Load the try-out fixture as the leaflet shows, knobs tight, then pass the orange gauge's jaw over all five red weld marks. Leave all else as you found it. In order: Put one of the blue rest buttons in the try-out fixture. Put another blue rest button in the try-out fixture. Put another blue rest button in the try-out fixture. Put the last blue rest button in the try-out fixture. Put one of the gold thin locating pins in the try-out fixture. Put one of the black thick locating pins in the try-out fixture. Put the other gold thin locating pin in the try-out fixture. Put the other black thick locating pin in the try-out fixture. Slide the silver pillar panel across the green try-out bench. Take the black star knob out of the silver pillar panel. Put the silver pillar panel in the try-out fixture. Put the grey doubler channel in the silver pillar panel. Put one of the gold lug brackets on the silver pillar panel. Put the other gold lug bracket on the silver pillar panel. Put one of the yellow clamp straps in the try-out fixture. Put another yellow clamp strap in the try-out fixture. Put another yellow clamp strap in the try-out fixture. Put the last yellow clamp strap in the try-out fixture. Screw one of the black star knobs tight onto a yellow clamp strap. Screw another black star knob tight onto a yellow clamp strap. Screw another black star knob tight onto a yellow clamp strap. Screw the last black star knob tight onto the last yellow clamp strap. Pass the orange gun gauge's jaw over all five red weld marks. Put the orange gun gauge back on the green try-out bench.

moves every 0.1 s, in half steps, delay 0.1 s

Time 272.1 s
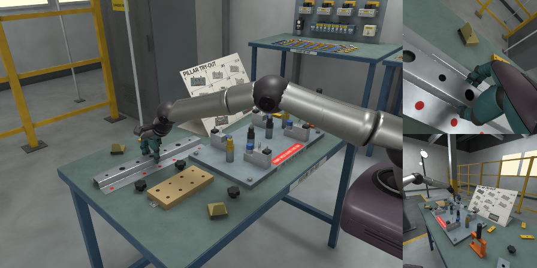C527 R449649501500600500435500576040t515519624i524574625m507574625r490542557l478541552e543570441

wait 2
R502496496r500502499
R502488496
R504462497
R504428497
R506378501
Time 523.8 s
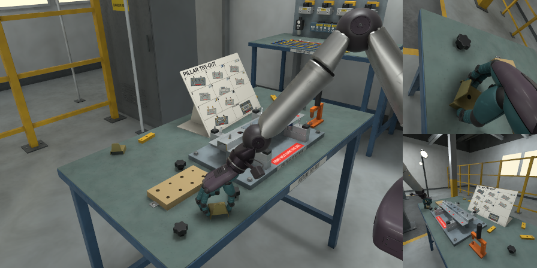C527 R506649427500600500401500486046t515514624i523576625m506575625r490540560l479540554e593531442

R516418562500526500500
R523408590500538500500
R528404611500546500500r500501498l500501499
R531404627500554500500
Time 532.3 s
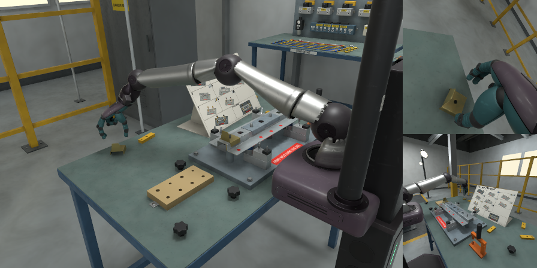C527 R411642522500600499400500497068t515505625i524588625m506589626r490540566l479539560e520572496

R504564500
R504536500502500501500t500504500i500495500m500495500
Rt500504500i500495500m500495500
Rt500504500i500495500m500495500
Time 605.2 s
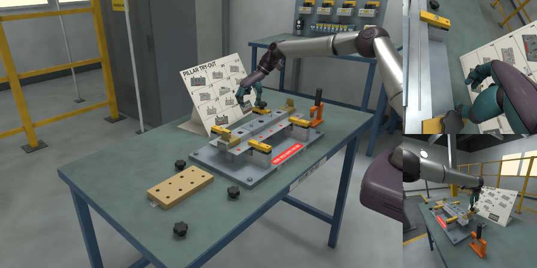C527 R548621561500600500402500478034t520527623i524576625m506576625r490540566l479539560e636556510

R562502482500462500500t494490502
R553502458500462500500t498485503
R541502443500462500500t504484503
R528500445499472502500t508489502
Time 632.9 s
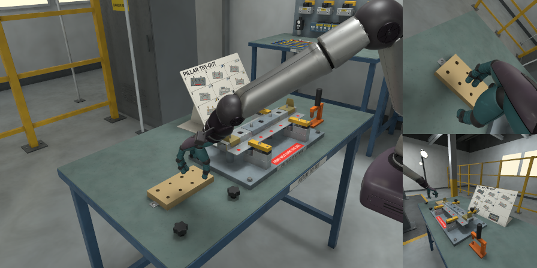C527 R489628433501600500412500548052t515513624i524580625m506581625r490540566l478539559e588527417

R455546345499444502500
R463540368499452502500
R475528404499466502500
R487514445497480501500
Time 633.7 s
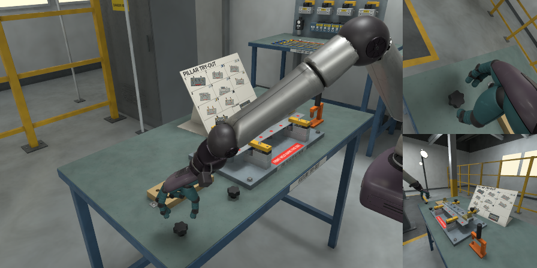C527 R481636407500600499402500518052t515513624i524580625m506581625r490540566l478539559e582534415

R502498501
hold
R502508501t500503500i500499500m500499500
R502530501t501509500i499496500m500496500r500500499l500500499
R502550501t500503500i500499500m500499500r500500501l501500500
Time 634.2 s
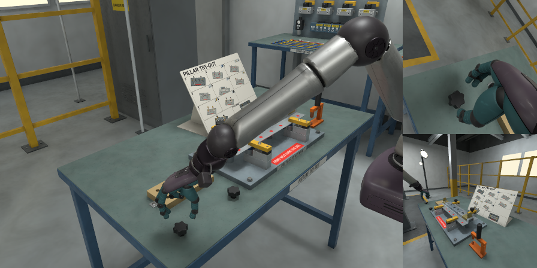C527 R481637407500600500402500518048t515516624i524579625m506580625r490540566l478539559e581534415

R502560501t501509499i500495500m500496499r500500499l501500499
R502552501t500503500i500495500m500495500r500500501l500500501
R502536501
Rt499502501i500496500m500496501l500500501
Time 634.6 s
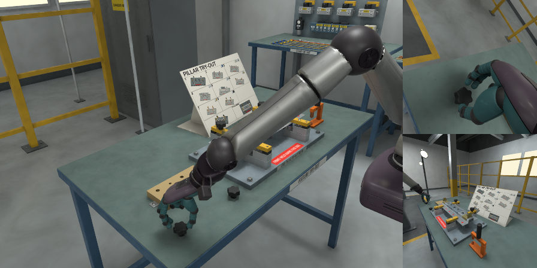C527 R481646408500600500402500518037t516522624i523573625m506574625r490540566l479539559e578539413

R503508499i500496500m500496500
Rt500504500i500496500m500495500
Rt500500499i500499500m500495500
Rt500506499i500498500m500498500
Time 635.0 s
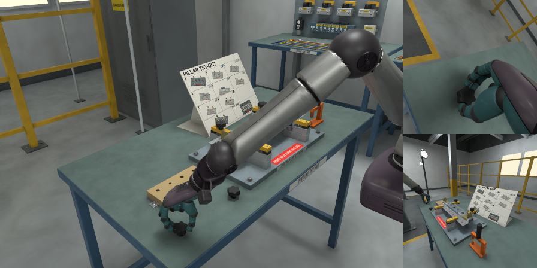C527 R481647407500600500402500518032t515523625i524570625m506570625r490540566l479539560e577539412

Rt501517496i499493499m500494498r500500497l500500498
Rt503527492i499488497m500490496
Rt503529490i499487496m500488495r500500497l501500497
Ri499486496m499487495r500500497
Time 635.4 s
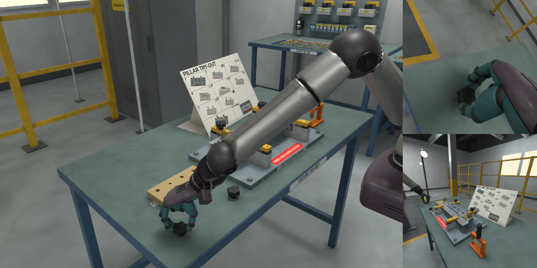C527 R481647407500600500402500518029t515526624i524570625m507570625r490540564l479539557e577539412

Rr500500497l501501497
Rr500500497
R505486503r500500497l500500498
R508464507500498500500r500500497l500500498
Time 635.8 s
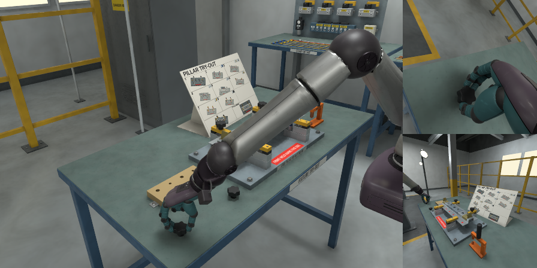C527 R481647407500600500402500518029t515526624i524570625m506570625r490540560l479540554e577539412

R518444517500496500500
R531434531499492502500i498486496r500501498l500501498
R550434550500488500500
R566438571500484500500
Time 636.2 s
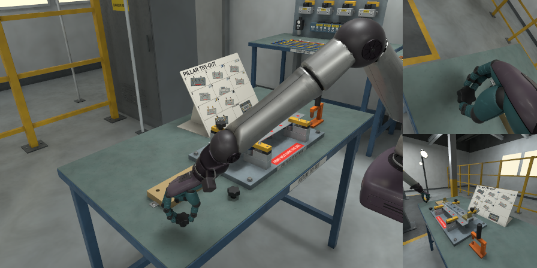C527 R485638411500600500401500514029t515526624i524570625m506570625r491541557l479541552e582532418

R585444590500480500500r499501499l500501499
R599450607500476500500
R609456617500474500500
R614460620500472500500r500502499e597454643
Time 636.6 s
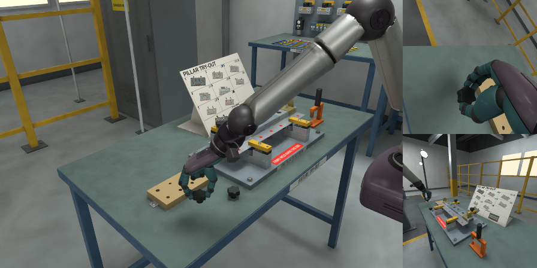C527 R498630427500600500400500503029t515526624i524570625m506570625r490542556l478542551e594522436

R614464620500472500500e604464635
R613468619500472500500e607474625
R611470618500472500500e611484614
R611470618498472499500e614490599
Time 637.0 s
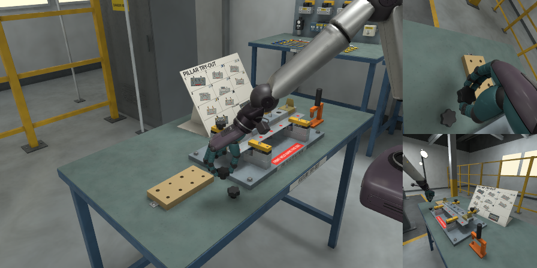C527 R516625446500600500401500488029t515526624i524570625m506570625r490543556l478542551e610516456

R614470620498472499500e616494580
R615468623497472501500e616496566
R617468624497470501500e615502556
R618468626497470501500
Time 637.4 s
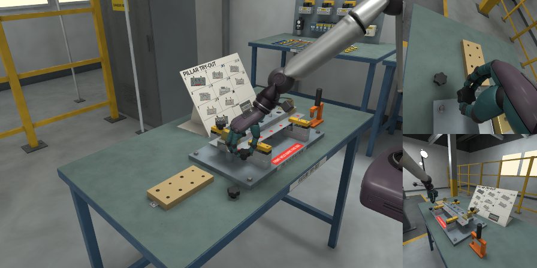C527 R535620468500600500404500471029t515526624i524570625m506570625r490543556l478542551e628515468

R619468627497470501500
R618468629497470501500
R620468630498470499500
R620468630498470499500
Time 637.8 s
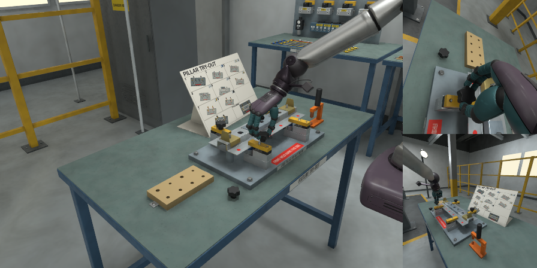C527 R551616485500600500409499458029t515526624i524570625m506570625r490543556l478542551e644517474

R620468630500470500500
R621468628500470500500
R619472627498472499500
R618478626498472499500
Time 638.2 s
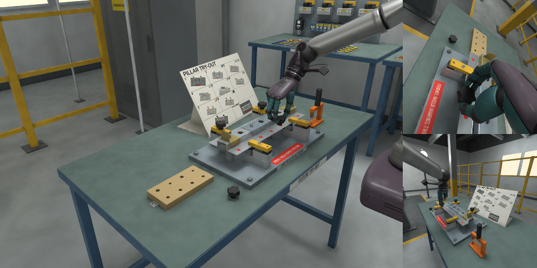C527 R569611505499600500417499444029t515526624i524570625m506570625r490543556l478542551e655521478

R613488622498472499500
R604502610498476499500
R589518595499478497500
R567536569499484497500
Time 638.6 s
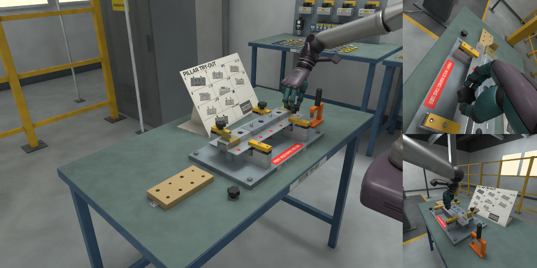C527 R585611523499600499426499433029t515526624i524570625m506570625r490543556l478542551e660528486

R546546546
R524538522500494500500t502527491
hold
R504506502
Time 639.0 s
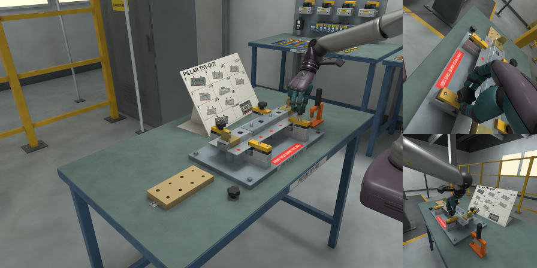C527 R591617529500600499429499430029t515526624i524570625m506570625r490543556l478542551e662533491

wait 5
R499498497
hold
hold
hold
R500508496501500503500
R500516496500500504500
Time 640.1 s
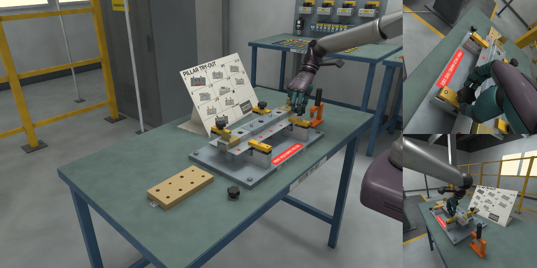C527 R591617530500600499429499430029t515526624i524570625m506570625r490543556l478542551e662533491

R500522496
R501522498501508503500
R499516497501548503500
R500508496500596500500
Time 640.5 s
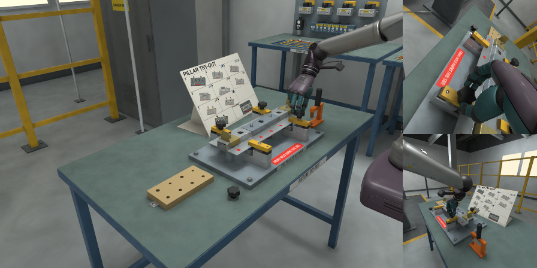C527 R591621529498600499428498431029t515526624i524569625m506570625r490543556l478542551e663533491

R498502495500634500500
R498502495500654500500
R497502496502660501500
R499502497502656501500
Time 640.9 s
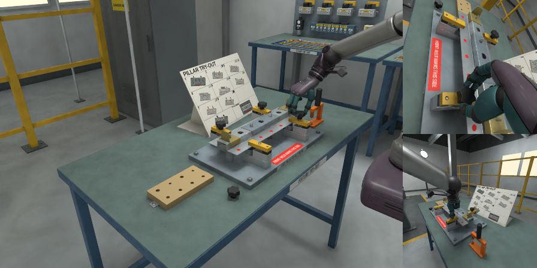C527 R591621529498600500400498491029t514525624i524569625m506569625r490543556l478542551e664520474

R501502498502628501500
R501502498501596503500
R501502498501570503500
R501502498502556501500
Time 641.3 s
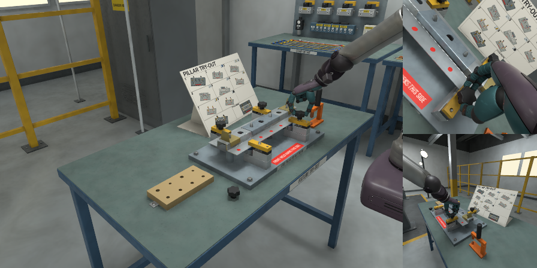C527 R591621529499600502417498555029t513525624i524568625m506569625r490543556l478542551e653512460

R501502498502550501500t506528491
R501504498500548500500
R501504498500548500500e436488463
R499502497500542500500
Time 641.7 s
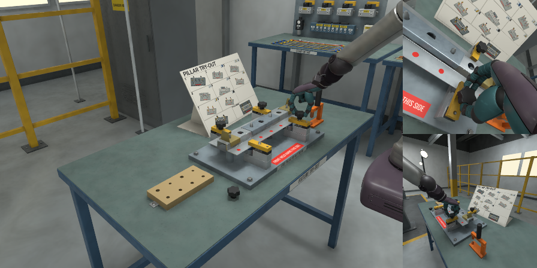C527 R591621529499600502435498576029t514525624i524569625m506570625r490543556l478542551e643509453

R499502497502538501500
R499504497502534501500
R499502497502534501500
R499502497500532500500
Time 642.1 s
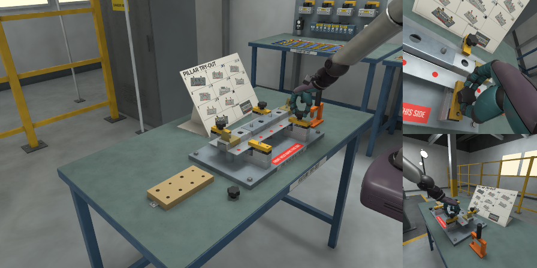C527 R591621529499600503452497588029t514525624i524569625m506570625r490543556l478542551e634508448

R499502497500532500500e439502469
R501502498500532500500
R501502498500534500500
R501502498500534500500e439510469
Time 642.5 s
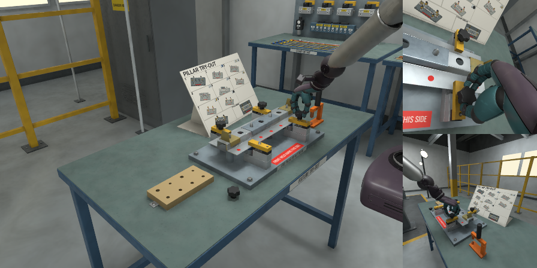C527 R591621529500600503468497595029t513525624i524569625m506570625r490543556l478542551e625509443

R501502498501540498500e434514466
R501500498501554498500
R499498497503570499500
R499494497503582499500e392540447
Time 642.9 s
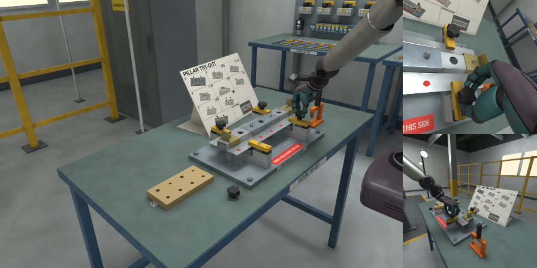C527 R591621529500600502491498600029t514526624i524569625m506570625r490543556l478542551e614511437

R499494497503570499500
hold
Rt506527491i498485496m500485495
hold
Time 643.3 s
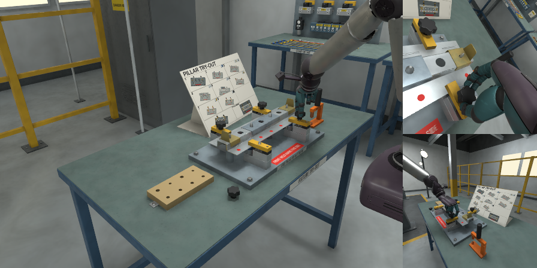C527 R591621529502600502525497597029t514526624i524570625m506570625r490543556l478542551e604516432

hold
hold
R502498508497500501500t503518495i499490497m500490496
R501500519495498504500t500504499i500498499m500498499
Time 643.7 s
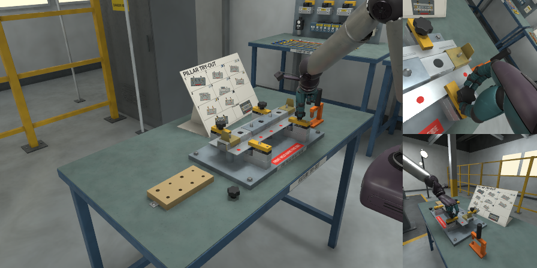C527 R591621529502600503526497596029t515526624i524570625m506570625r490543556l478542551e603516432

R489500533495490504500t500499500i500502500m500502500
R474500543498478504500t500498500i500505501m500505501
R471500553499470502500t502496500i500508501m500508501r500499501l500500501
R482502558500466500500i500504500m500505500r500498504l500498504
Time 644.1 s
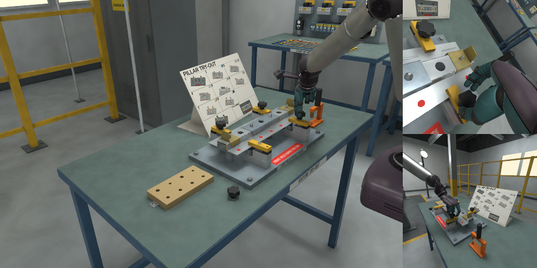C527 R588621533500600500520500598042t514516625i524573625m506573625r490543556l478542551e605515439

R503500557500464500500i500502500r500499503l500499503
R524498547500462500500t500505499r500499506l501498505
R540498527502462501500t498506499l500500503
R550498505502462501500t495506499l500500503
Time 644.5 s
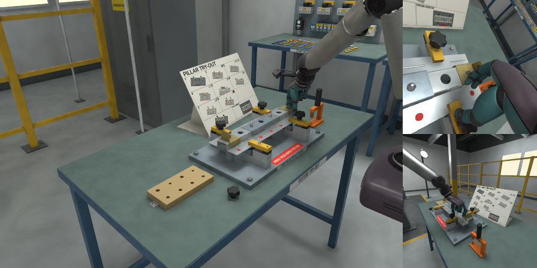C527 R587621541501600499501501600046t521515624i524576626m506577625r490541562l478540556e611514448

R547500478502462501500t492502499r500500502l500500502
R533500457500462500500t491497500r500500502
R509500443500462500500t492492501r500500502
R484500441500462500500t496488502l501500501
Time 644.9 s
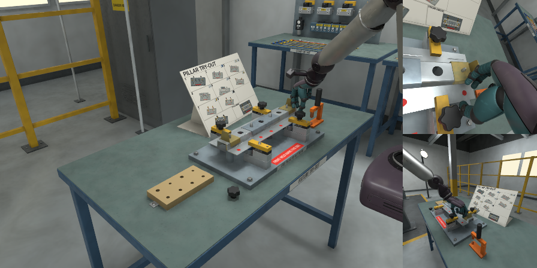C527 R594621539500600500481500598034t513527622i524576626m506577625r490541565l478540558e624510449

R459502450500462500500t500487502r500499501
R443502466500462500500t504489502
R437502490500462500500t508494501
R440500513500462500500t510500501
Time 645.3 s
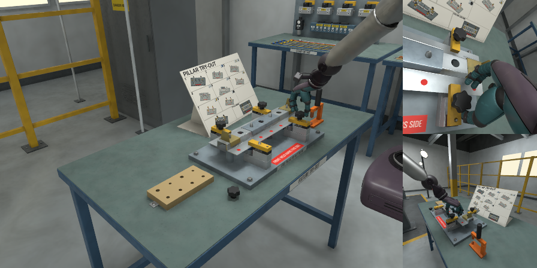C527 R588621532501600500462500592051t507511624i524576626m506577625r490540566l479540559e630509450

R455500532500462500500t509505500
R475498546499462502500t506509500
R500498546501462503500t502511500
R523496540501462503500t499511500
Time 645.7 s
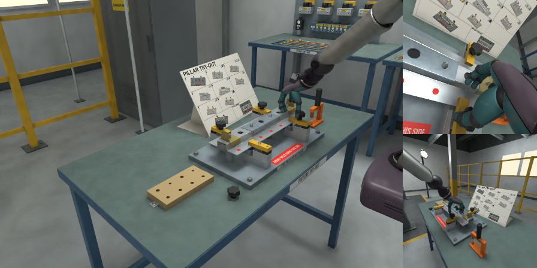C527 R581622536501600500444501583052t521510625i524576626m506577625r490540566l479540559e635512460

R541498520501462503500t495509499
R550498500501462503500
R547500473501462503500t491497500
R535502453500462500500t491490502
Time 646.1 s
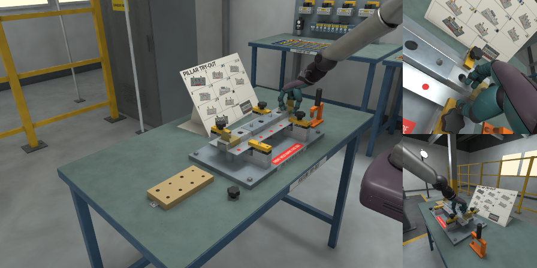C527 R586621539501600500429500570031t520530622i524576626m506577625r490540566l479540559e649514466

R512502436500460500500t493485502
R487502431500460500500t499483502
R464502441499462502500t504486502
R448502458497462501500t508493501
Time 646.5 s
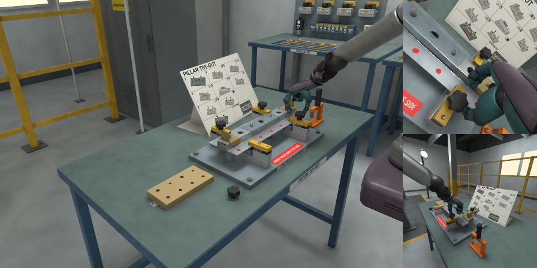C527 R588621532501600501416500554047t505514623i524576626m506577625r490540566l479540559e658515466

R442502484497462501500t510500501
R444500506499462502500t510506501
R460500528500464500500t506511501
R480500541502464501500t501514500
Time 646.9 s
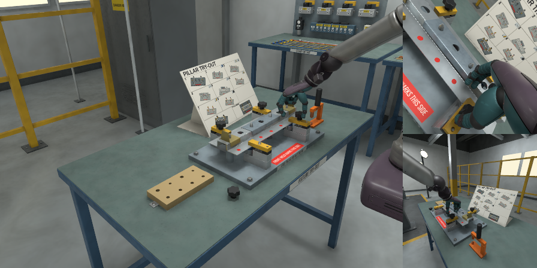C527 R580622528500600500407500536056t519505625i524576626m506577625r490540566l479540559e659519474

R506500542502462501500t497514500
R530500537502462501500t495509499
R548500517500460500500t493502500
R557502497500462500500t491496500
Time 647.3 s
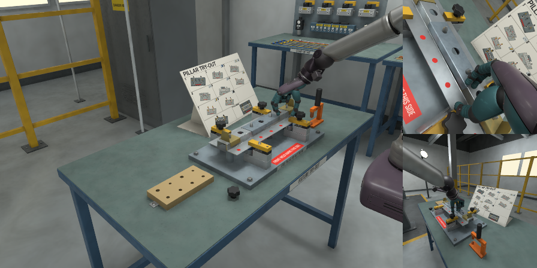C527 R579621534500600500401500517034t523527623i524576626m506577625r490540566l479540559e663525481

R553502470500462500500t491490501
R544504449500462500500t494485502
R521502434497462501500t500483502
R496502429497462501500t505486502
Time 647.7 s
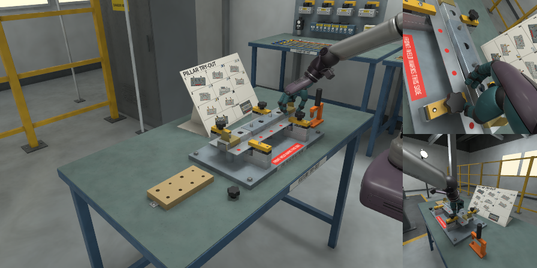C527 R587622531500600501400500497041t505521623i524576626m506577625r490540566l479540559e670527481

R471502441498462499500t509494501
R455502457498462499500t511501501
R448500483500462500500t510507501
R450500504500462500500t506513500
